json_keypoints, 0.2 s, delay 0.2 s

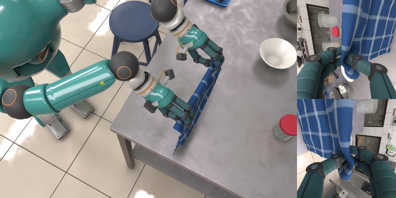R 734 167 994, 73 24 -64, 60 20 77, 0, tips 0 -5 143, 12 9 145, -12 9 145. L 676 362 996, 74 24 -63, -60 -20 -77, 0, tips 0 5 143, 12 -7 145, -12 -7 145. Camera 852 -93 1723, -29 29 -91, 70 72 0
{"right": {"points": [646.5, 138.1, 1070.8, 728.4, 164.5, 986.6, 740.5, 168.6, 1002.0], "thumb": [0.0, -5.0, 143.3], "index": [11.5, 8.7, 145.4], "middle": [-11.5, 8.9, 145.5]}, "left": {"points": [587.6, 333.9, 1072.0, 669.8, 360.4, 988.1, 681.8, 364.4, 1003.6], "thumb": [0.0, 5.4, 143.1], "index": [11.5, -7.4, 145.2], "middle": [-11.5, -7.3, 145.0]}}

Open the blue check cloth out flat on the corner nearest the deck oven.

{"right": {"points": [661.5, 143.2, 1076.7, 750.7, 172.3, 1001.1, 761.4, 175.9, 1017.9], "thumb": [0.0, -0.2, 141.2], "index": [11.5, 3.8, 143.4], "middle": [-11.5, 4.9, 144.0]}, "left": {"points": [602.4, 339.7, 1077.8, 692.5, 367.8, 1003.0, 703.1, 371.2, 1019.6], "thumb": [0.0, 1.8, 141.6], "index": [11.5, -3.6, 143.8], "middle": [-11.5, -3.4, 143.5]}}
